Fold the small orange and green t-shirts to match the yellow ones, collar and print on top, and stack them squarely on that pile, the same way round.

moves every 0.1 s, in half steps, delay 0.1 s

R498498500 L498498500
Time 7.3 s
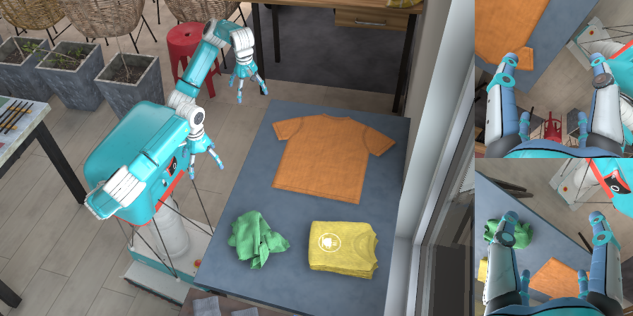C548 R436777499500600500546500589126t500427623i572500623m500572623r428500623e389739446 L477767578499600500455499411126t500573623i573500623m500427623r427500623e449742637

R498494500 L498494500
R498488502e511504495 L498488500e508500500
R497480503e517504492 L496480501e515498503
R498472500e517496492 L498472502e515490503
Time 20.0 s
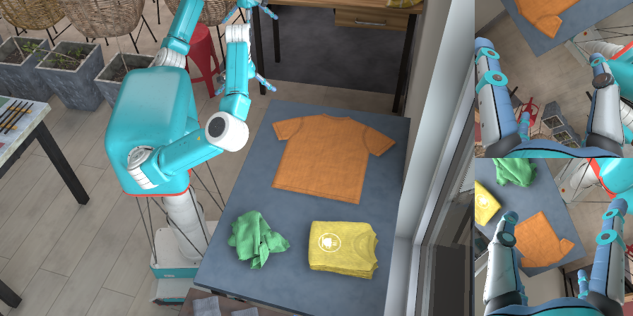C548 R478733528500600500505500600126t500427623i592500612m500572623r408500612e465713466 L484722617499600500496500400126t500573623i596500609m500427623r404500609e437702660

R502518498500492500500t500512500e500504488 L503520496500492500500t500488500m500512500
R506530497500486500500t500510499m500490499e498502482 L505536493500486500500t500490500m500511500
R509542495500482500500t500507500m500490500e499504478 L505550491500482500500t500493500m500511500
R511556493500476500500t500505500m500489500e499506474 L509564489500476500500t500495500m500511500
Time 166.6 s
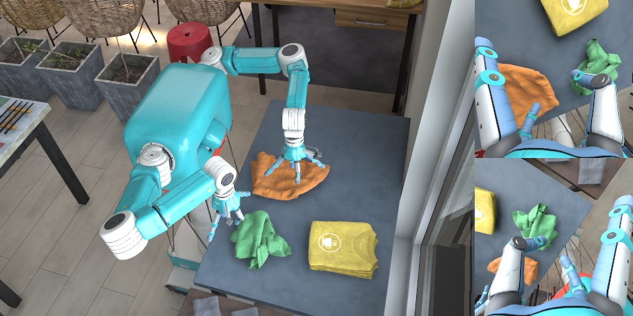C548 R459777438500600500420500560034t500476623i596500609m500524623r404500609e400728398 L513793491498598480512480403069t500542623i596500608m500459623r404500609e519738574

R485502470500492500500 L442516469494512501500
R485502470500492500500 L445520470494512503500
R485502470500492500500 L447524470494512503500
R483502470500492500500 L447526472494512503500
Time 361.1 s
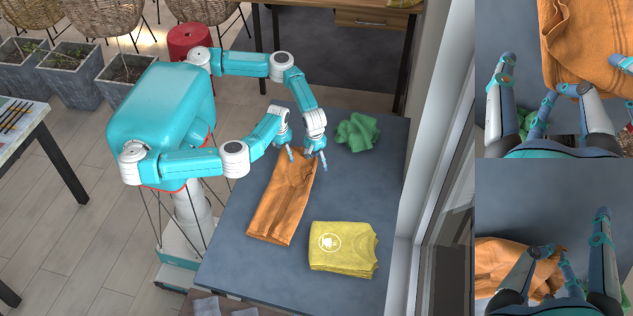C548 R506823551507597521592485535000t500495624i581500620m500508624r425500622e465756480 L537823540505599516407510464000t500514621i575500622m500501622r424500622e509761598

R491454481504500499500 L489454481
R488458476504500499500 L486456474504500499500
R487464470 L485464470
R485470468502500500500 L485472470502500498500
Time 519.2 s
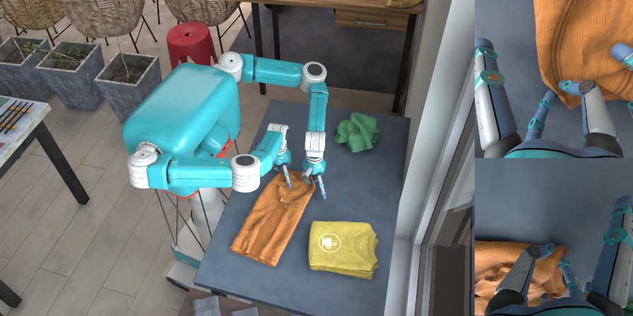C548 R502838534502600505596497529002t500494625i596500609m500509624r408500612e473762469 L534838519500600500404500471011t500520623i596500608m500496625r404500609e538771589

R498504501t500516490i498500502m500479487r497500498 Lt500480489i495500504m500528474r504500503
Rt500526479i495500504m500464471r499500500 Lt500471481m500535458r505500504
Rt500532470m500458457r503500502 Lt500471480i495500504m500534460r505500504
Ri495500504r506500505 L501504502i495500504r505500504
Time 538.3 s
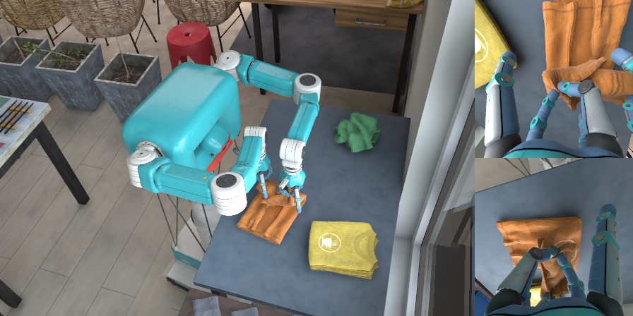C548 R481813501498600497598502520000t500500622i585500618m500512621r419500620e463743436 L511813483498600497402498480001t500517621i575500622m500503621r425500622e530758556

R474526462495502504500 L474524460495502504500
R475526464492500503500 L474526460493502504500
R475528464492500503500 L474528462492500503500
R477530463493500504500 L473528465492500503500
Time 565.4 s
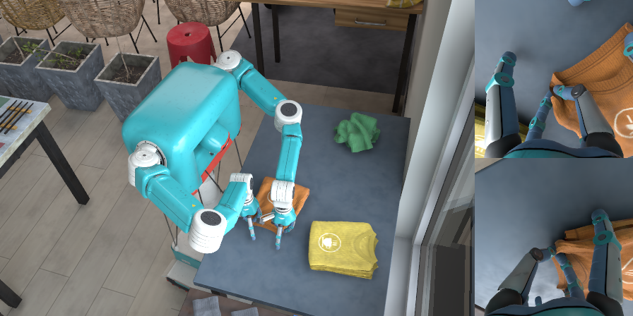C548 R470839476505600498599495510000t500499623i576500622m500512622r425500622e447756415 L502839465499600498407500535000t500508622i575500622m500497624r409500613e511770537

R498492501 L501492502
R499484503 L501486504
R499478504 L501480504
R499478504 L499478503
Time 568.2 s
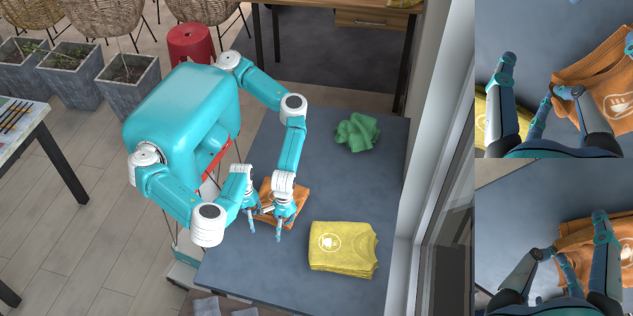C548 R471829478503600496599497510000t500499623i576500622m500512622r425500622e448750416 L503829467498600495407500536000t500508622i575500622m500498623r415500617e516766540

R502456518491500503500 L504458518493500504500
R505454521489500504500 L505456521492502503500
R506456523489500504500 L508454523491500503500
R506456525491500505500 L508454525491500505500
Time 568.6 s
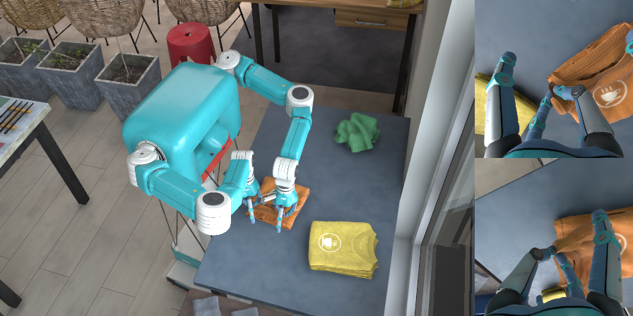C548 R472820482501599489599500510000t500499623i576500622m500512622r425500622e453744422 L504820471495599489407500536000t500508622i575500622m500498623r415500617e522762546

R507458527491500505500 L508456525491500505500
R510458528491500503500 L509458527489500506500
R510460528489500504500 L508460531489500506500
R511464532489500506500 L511464532491500505500
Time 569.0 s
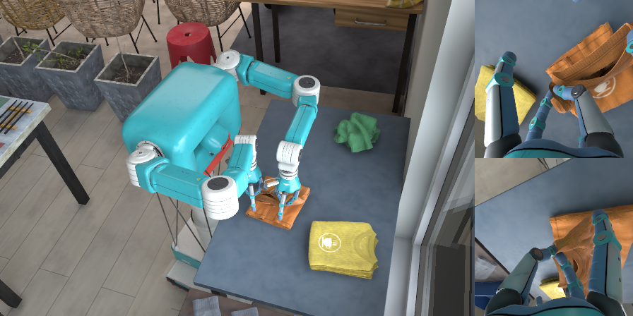C548 R474812487498598482599504510000t500499623i576500622m500512622r425500622e458738430 L506812476491598481407499536000t500508622i575500622m500498623r415500617e529759554

R512466534491500505500 L512466534491500503500
R512468536491500503500 L514468535491500503500
R513470538491500503500e520478552 L515468539491500505500
R514474542491500503500e519480557 L516474541491500505500
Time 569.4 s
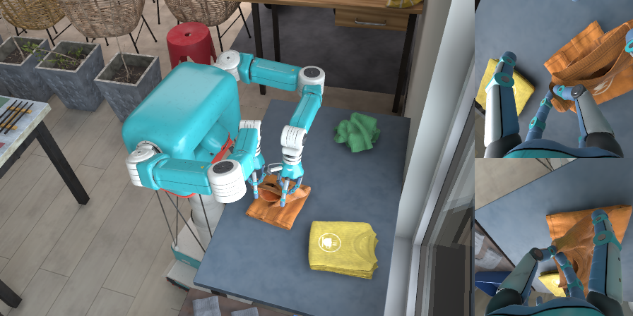C548 R477805494494597474599508510000t500499623i576500622m500512622r425500622e463733440 L509805483489596474407499536000t500508622i575500622m500498623r415500617e534757565

R517480543492500503500 L516480541492500503500
R517488543492500503500 L516486541494500502500
R516492541494500502500 L516492541495500504500
R513496538496500501500 L515496537
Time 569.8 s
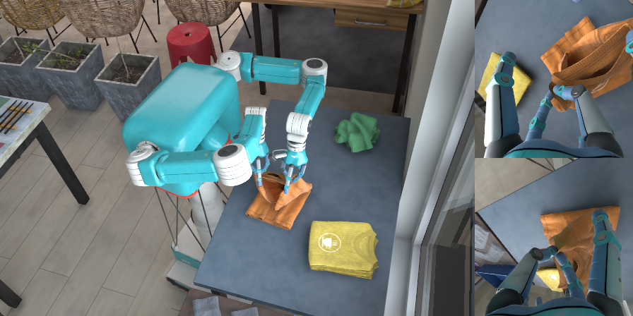C548 R480802503492595469599511509000t500499623i576500622m500512622r425500622e467731452 L513801492486594469407498536000t500508622i575500622m500498623r415500617e538757576

R511498532498500501500 L513496532496500501500
R508498523498500501500 L510496522
R506496517 L506496517
R503496509 L503498509
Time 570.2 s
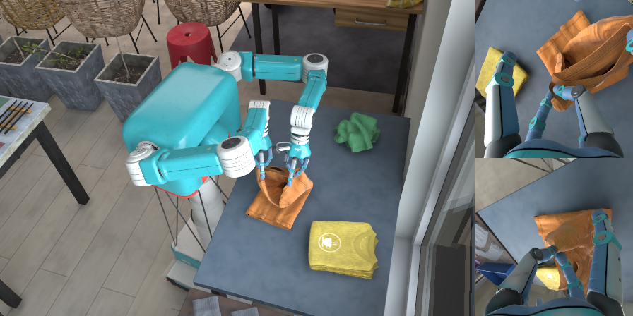C548 R483801509491594467599512509000t500499623i576500622m500512622r425500622e469731460 L515801498485593467407498536000t500508622i575500622m500498623r415500617e540758585

hold
hold
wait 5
R498498501
R497500497 L496500495
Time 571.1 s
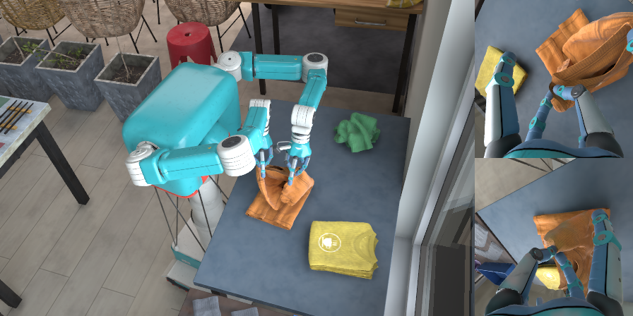C548 R483801510491594467599512509000t500499623i576500622m500512622r425500622e470732461 L516801499485593467407498536000t500508622i575500622m500498623r415500617e540758586

R495504491502500499500 L492504490
R492510484504500499500 L490508484501500497500
R490514478504500499500 L488512479503500497500
R487516475506500498500 L487516475506500498500
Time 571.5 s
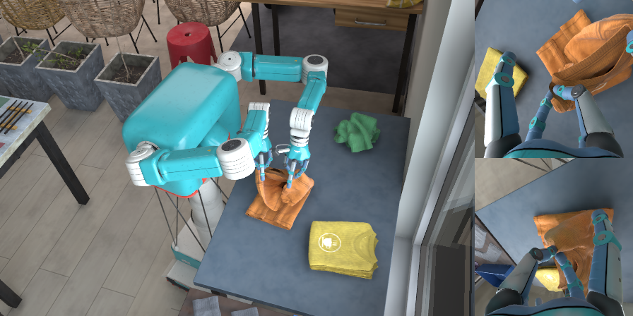C548 R482803507492595469599511509000t500499623i576500622m500512622r425500622e469732458 L515803496486594468407498536000t500508622i575500622m500498623r415500617e539759584

R487518475506500498500 L485518475506500498500
R487518475506500498500 L485518475505500496500
R488518477506500498500 L486518477505500496500
R488520477506500498500 L488520477505500496500
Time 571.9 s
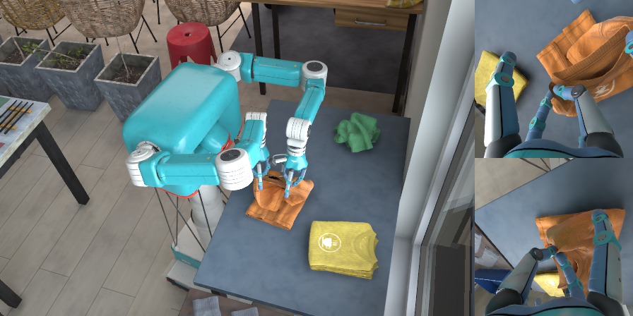C548 R480808502493596473599510510000t500499623i576500622m500512622r425500622e468734451 L512807491488595472407498536000t500508622i575500622m500498623r415500617e538760576

R488522477506500498500 L488522479505500496500
R488522479507500496500 L488522479508500497500
R489522480507500496500 L488522479508500497500
R491522480508500497500 L489522480507500496500
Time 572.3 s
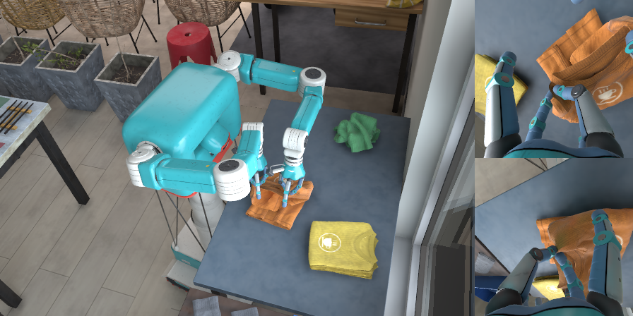C548 R478813497495597477599507510000t500499623i576500622m500512622r425500622e466737444 L510813486489597477407498536000t500508622i575500622m500498623r415500617e535761568

R492522482506500498500 L490520482505500496500
R491516486505500496500 L491516486503500497500
R493510492 L493512492504500499500
R497504497502500499500 L497504497502500499500
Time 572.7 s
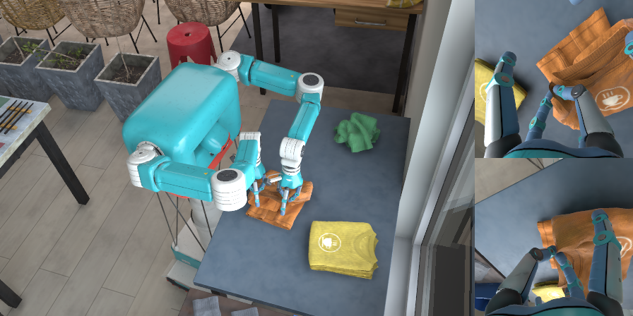C548 R476817494498598482599504510000t500499623i576500622m500512622r425500622e464740438 L508817482492598481407499536000t500508622i575500622m500498623r415500617e532763562

hold
hold
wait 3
R498498501
R497500499499500498500 L499500498501500502500
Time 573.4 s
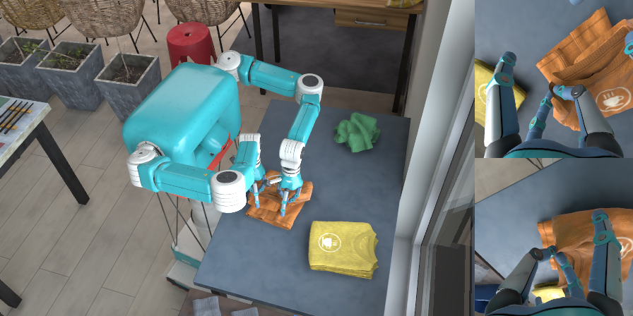C548 R476818493497598482599504510000t500499623i576500622m500512622r425500622e463741437 L508818482492598481407499536000t500508622i575500622m500498623r415500617e532763561

R499504496498500494500 L501504496503500503500
R499508492498498488500e498492501 L499508492506502506500
R499512490497498486500e498492501 L501512489507502508500
R496516489497498484500e499502496 L502514487507502508500
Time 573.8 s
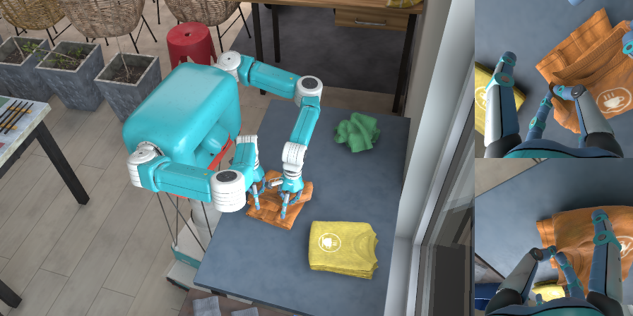C548 R476820492503598481599499511000t500499623i576500622m500512622r425500622e463740437 L508820481488598485407494537000t500508622i575500622m500498623r415500617e531764559

R496516489497498484500 L500516487508502510500
R495516487497498486500 L498516488509502508500
R496518489498498488500 L496518489508500506500
R496518489501498491500 L496516489506500504500
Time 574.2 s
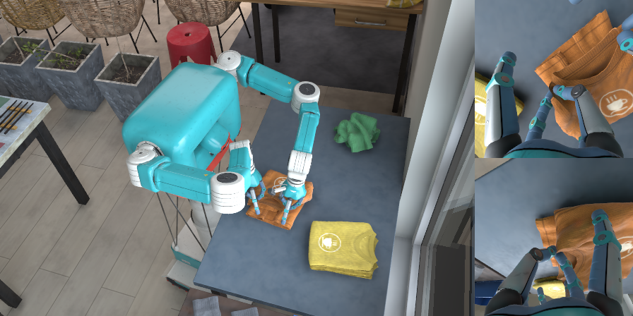C548 R476824489514597479599489513000t500499623i576500622m500512622r425500622e463741436 L508824478482598491408486537000t500508622i575500622m500498623r415500617e528766555

R494516489504500494500 L496518489504500501500
R494518489504500494500 L496518489506500500500
R495518491 L496518489
R495518491503500497500 L497518491504500499500
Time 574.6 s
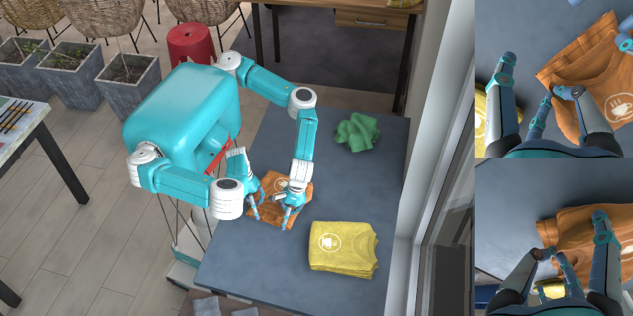C548 R476828487519596481598484513000t500499623i576500622m500512622r425500622e461744433 L508828476480598495408483536000t500508622i575500622m500498623r415500617e524768550

R496516493503500497500 L496516493504500499500
R496512495503500497500 L496510495504500499500
R497508497 L497506497
L499502498502500499500
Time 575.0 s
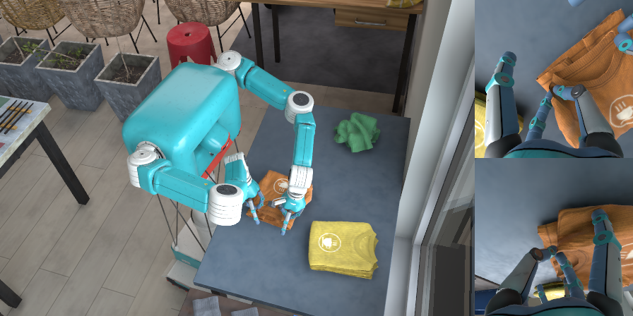C548 R475832485521596483597481513000t500499623i576500622m500512622r425500622e460747431 L507832474480598498408482536000t500508622i575500622m500498623r415500617e522770547

hold
hold
hold
hold
R499490503501508502500 L499492503497500497500
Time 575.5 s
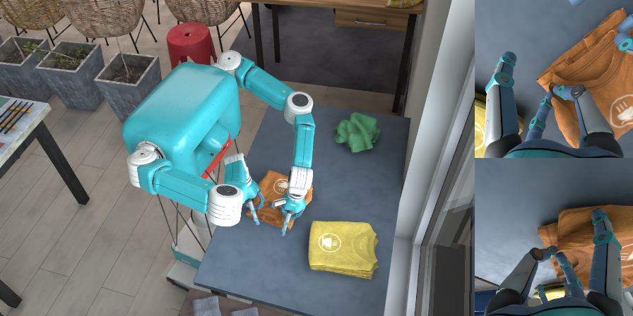C548 R475832485521596483597481513000t500499623i576500622m500512622r425500622e460748430 L507832474480598499408482536000t500508622i575500622m500498623r415500617e521770546

R501484502499514504500 L497486503492500496500
R501482502501520508500 L497486503490500495500
R499486503501524508500 L499488503487498494500
R501492502497524510500 L499494503485498494500
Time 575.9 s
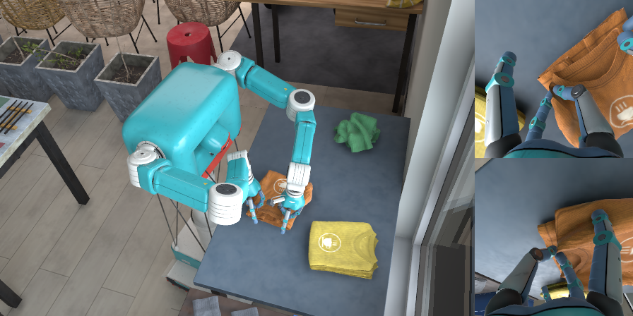C548 R475830485514597482599485501000t500499623i576500622m500512622r425500622e460747431 L507830474484598493408487537000t500508622i575500622m500498623r415500617e523769549

R501500502492520509500 L499500503485500499500
R501508502488512508500 L499506503484500503500
R498512501486504507500 L496510501483500506500
R497508497489500506500 L497506497489500504500
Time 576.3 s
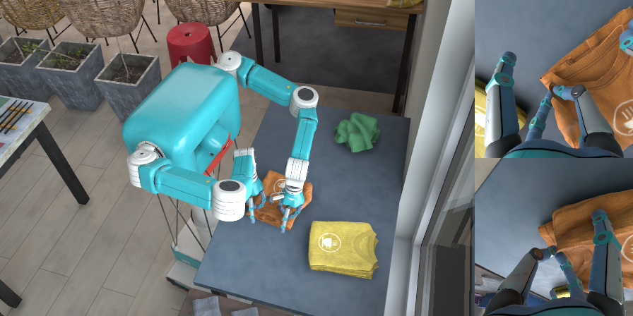C548 R475831485506596474599492490000t500499623i576500622m500512622r425500622e462748434 L507831474484597482407492537000t500508622i575500622m500498623r415500617e526771554

R493500492 L493500492494500502500
R490496484496500501500 L489496485496500501500
R487496481e495486491 L487496479496500501500
R485496475496500501500e494486487 L485496475495500504500
